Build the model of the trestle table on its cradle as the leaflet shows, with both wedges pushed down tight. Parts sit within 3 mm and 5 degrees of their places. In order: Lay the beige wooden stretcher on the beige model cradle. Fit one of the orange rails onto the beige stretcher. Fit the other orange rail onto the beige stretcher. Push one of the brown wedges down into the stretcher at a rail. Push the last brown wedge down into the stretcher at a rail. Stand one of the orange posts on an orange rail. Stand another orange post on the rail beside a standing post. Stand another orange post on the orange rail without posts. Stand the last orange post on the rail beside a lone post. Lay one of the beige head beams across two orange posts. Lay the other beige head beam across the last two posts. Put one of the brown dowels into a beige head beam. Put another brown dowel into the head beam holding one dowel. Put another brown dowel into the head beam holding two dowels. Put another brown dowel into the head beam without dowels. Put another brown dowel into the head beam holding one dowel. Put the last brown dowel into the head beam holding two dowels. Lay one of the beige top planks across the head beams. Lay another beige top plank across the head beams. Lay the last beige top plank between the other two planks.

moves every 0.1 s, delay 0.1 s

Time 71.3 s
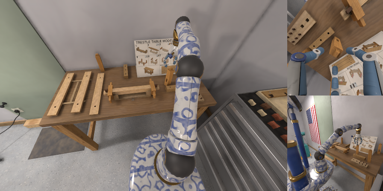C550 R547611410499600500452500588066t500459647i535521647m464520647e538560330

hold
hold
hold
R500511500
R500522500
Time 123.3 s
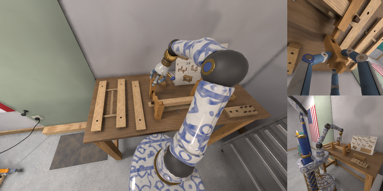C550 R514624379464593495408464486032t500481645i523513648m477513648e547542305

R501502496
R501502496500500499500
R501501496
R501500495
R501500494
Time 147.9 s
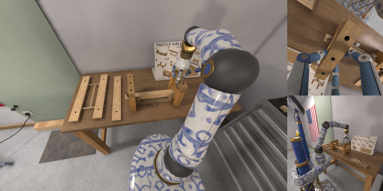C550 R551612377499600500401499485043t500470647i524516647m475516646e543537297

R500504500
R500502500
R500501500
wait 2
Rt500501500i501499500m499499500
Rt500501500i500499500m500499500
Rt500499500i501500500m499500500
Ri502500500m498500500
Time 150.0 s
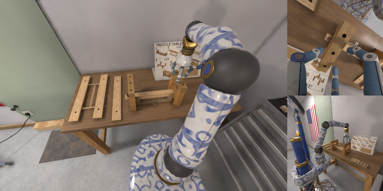C550 R551606377499600500401499486069t500457647i536522647m463522647e543537296

R518483496500521501500t500513500i489493500m510494500
R525489495499528501500t500513500i489493500m510494500
R529494494499532500500t500513500i489493500m510494500
R530497494500534499500t500506500i495497500m510494500
R530497494500534499500t500505500i494497500m505497500
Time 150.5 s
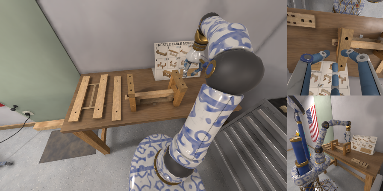C550 R563599374499600500406499534032t500477647i521512647m477513647e544537296

R530497494499534500500t500502499i498499499
R530498494499534500500t500506498i493496497m504497498
R530499494500534499500t500501500i498499500m502499500
R530501494500534499500
R530503494500534500500
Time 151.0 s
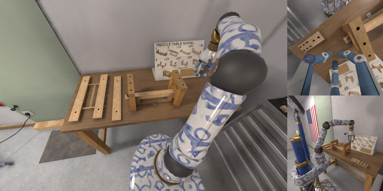C550 R580598371499600500447500585021t500482646i516509646m483510646e547538297

R530507494500534500500
R530509493500534499500
R530511493499534499500
R530513494499534499500
R530516494500534499500e513506504
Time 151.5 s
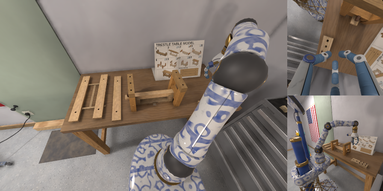C550 R597603368499600499511501599022t500481647i517510647m483510647e552540300

R529519494500534499500
R529521494500533499500
R528522495500531499500
R526523494501529499500
R524523494501528500500
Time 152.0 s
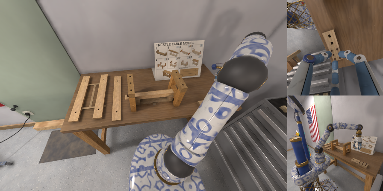C550 R613615365499600499568501573022t500481647i517510647m483510647e559545304

R522522495500525500500
R521522496500523499500
R520522496500523499500
R520521496500523499500
R521522496500523499500
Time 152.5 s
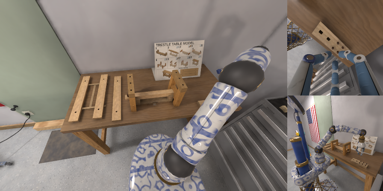C550 R625627362499600500594501533022t500481647i516510647m483510647e566551308

R520522496500523499500
R520522496501523499500
R521522495500523499500
R521522496500523499500
R520521496500522499500
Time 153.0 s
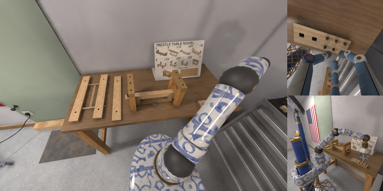C550 R637640360499600499599501489022t500481647i516510647m483510647e572559313

R515517497501518500500
R511513498501513500500
R506507499500507499500
R502502499
hold
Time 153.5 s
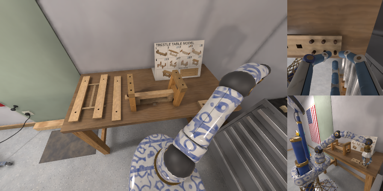C550 R643647359499600500593500464022t500481647i516510647m483510647e577565316

hold
R500505500
R500510500
R500510501
R500508501501500500500
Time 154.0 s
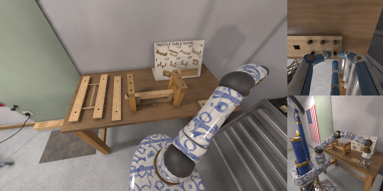C550 R643650358500600500593500464022t500481647i516510647m483510647e577566316

R499505500
hold
hold
hold
Rt500509500i493496500m507496501
hold
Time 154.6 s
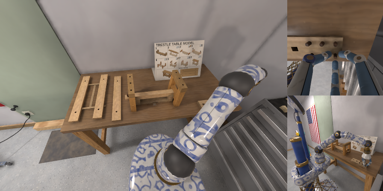C550 R643652359500600500593501464022t500481647i516510647m483510647e578566316

Ri493496500m508496500
Rm505497499
Rt500502500i497498499
Rt500503499i495497498m504497497
Rt500504498i494497496m506496496
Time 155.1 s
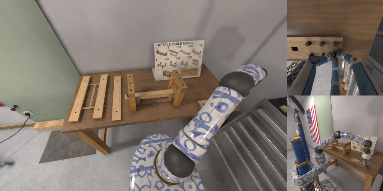C550 R643651359500600500593500464007t500489647i510506648m490506648e578566316

Rt500505497i492496495m507496495
Ri491496495m508496495
Rt500506497i491496495m509496495
hold
hold
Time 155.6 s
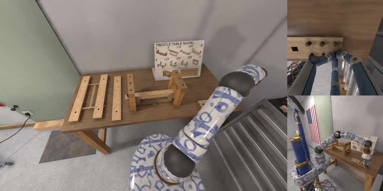C550 R643651359500600500593501464005t500490647i509505647m490505647e578566316

R500491500
R497482501
R486476505500498500500
R473472510500496500500
R461466514500494500500
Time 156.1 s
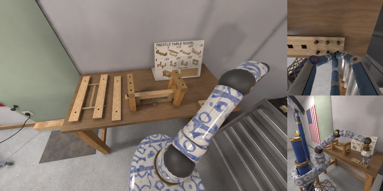C550 R639643360500600501594500466005t500490647i509505647m490505647e575563315

R455462516500493500500
R453461517499492501500
R452462517499492501500
R453465517500493501500
R455467516500493501500
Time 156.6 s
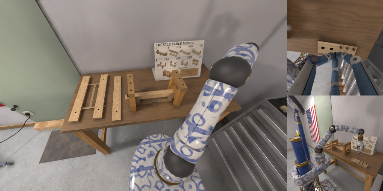C550 R614623369500600501598500479005t500490647i509505647m490505647e559550312

R457471516499493500500
R458475516499493500500
R460478515500493501500
R462481514500494501500
R463484513500494501500
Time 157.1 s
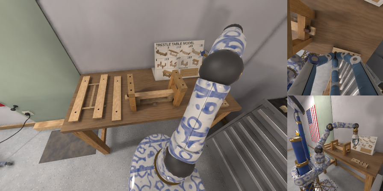C550 R591608377500600501600500493005t500490647i509505647m490505647e547544309

R465486512500494501500
R468488512500495500500
R469490512500495500500
R469491511500495501500
R470491511500495501500
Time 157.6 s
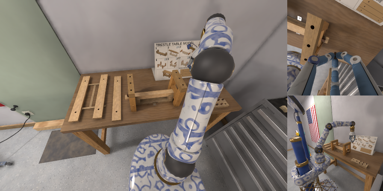C550 R572601384500600501600500503005t500490647i509505647m490505647e541542308

R470492511500495500500
R469492511500495500500
R470492510500495500500
R472493510500495500500
R480502508
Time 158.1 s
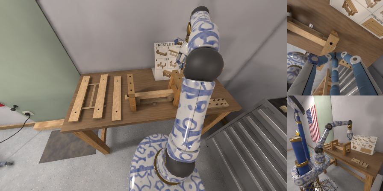C550 R555597390500600501599500513005t500490647i509505647m490505647e536543311

R489510504500498501500
R496508501
R500502500500500500500
hold
hold
R500500500
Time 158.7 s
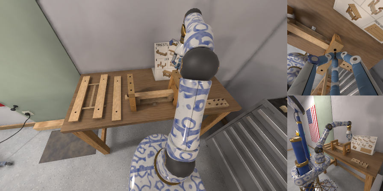C550 R551599391500600500599500515005t500490647i509505647m490505647e534544312

R500502500
R500504500
R500505500
R499505500
R499505500
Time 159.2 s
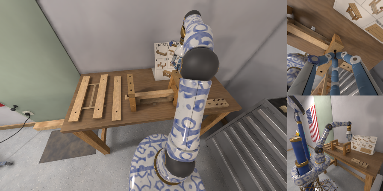C550 R550601391500600500599500515005t500490647i509505647m490505647e534544312

R500505500
R501505500
R500504500
R500504500
R500504500
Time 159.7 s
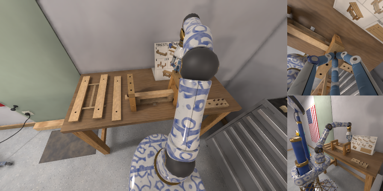C550 R550604391500600500599500515005t500490647i509505647m490505647e534544312

R500504500
R500505500
R500505500
R500505500
R500504500
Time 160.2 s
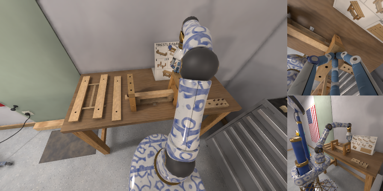C550 R550607391500600500599500515005t500490647i509505647m490505647e534544312

R500502500
hold
hold
Rt500501500i499500500m501500500
Rt500501500
Rt500500499i500500499m500500499
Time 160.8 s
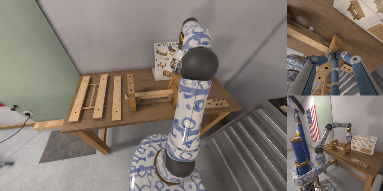C550 R550608391500600500599500515006t500489647i510506647m490506647e534544312

Rt500499499i500500499m499500499
Rt500498499i501501499m499501499
Rt500497500i502501500m498501500
Rt500495500i504502500m496502500
R500498500t500493500i506503500m495503500
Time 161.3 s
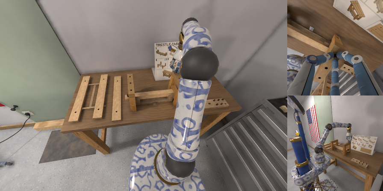C550 R550608391500600500599500515011t500486646i512507647m488507646e534544312

R500489500t500495500
R503480499i503502500
R516480496500503500500
R531486492500506500500
R547499488500508501500
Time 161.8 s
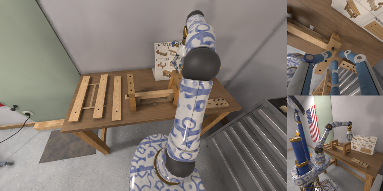C550 R555600390500600500599500512022t500481646i517510646m483510646e535544312

R557511485500510501500
R558517484500511500500
R555518485500510499500
R551520486500509500500
R547522487500509500500
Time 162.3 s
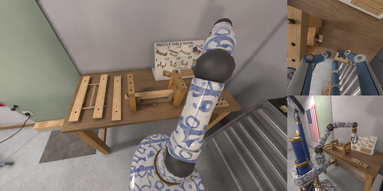C550 R585607383499600500600501493023t500481646i517510646m483510646e545545311

R543522488500508499500
R539521490500507499500
R536521491500506499500e520510504
R533522491500506499500
R530521491500506500500
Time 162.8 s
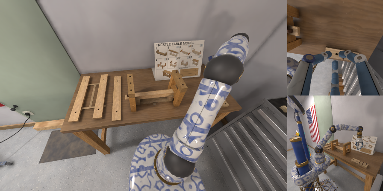C550 R608620377499600500598501479023t500481646i517510646m483510646e555550314

R528521492500505500500
R527520493500504499500
R526519494500504499500
R524519493500505500500
R524519494501505500500
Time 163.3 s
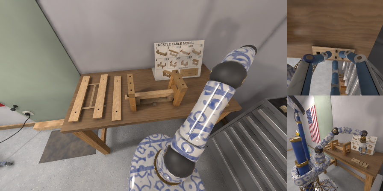C550 R623631373499600500595501470023t500481646i517510646m483510646e565557317

R524519494501504499500
R523519494500504499500
R523519494500504499500
R523519493500504499500
R520517494500503500500
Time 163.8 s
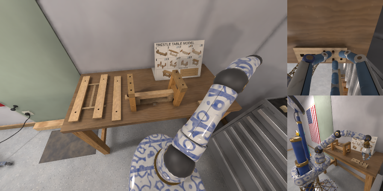C550 R636642369499600500593501462023t500481646i517510646m483510646e573565319

R516513496500503500500
R509507498
hold
hold
hold
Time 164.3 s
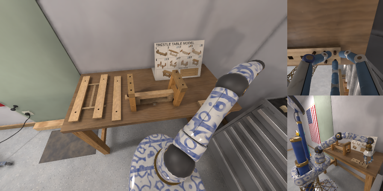C550 R642647368499600500591501459023t500481646i517510646m483510646e579571320

R500505500
R500510500
R500511500
R499509500
R499505500
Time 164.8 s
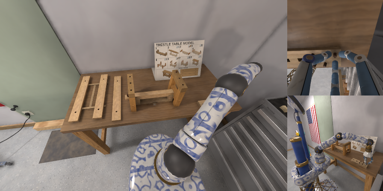C550 R642651368499600500591501459023t500481646i517510646m483510646e579571320

R500502500
hold
hold
Rt500508501i493496501m507496501
Rt500510501
Rt500508500i493496500m507496500
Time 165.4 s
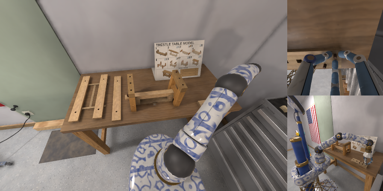C550 R642652368499600500591501459016t500485647i515508647m486508647e579572320

Ri495497499
Rm503498499
Rt500502499i495497498m505497498
Rt500503498i493497497m506497497
Rt500504497i492496496m508496496
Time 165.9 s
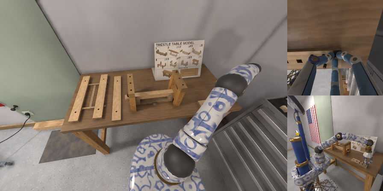C550 R642652368499600500591501459006t500489647i510506648m490505647e579572320

Ri491496495m509496495
Rt500505497i490496494m510496495
Ri489496493m511496494
hold
R500498500
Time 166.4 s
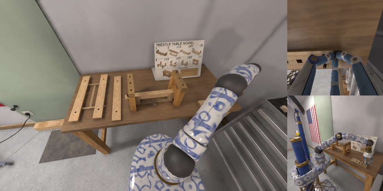C550 R642652368499600500591501459005t500490646i509505646m491505647e579572320

R500491500
R498484500
R488478501500498500500
R476473503500496500500
R465467504500494500500
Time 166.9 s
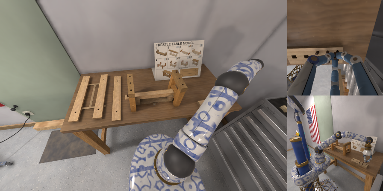C550 R638644368499600500592501461005t500490646i509505646m491505647e576568319

R458463504500493500500
R454461505500493501500
R454462505499493501500
R456464505499492501500
R456467504500492501500
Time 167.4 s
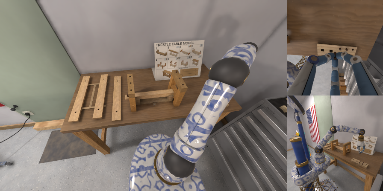C550 R615623371500600501596500474005t500490646i509505646m491505647e560551313

R458471504500493500500
R459474505499493500500
R461477505499494501500
R462479504500494501500
R464483504500494501500
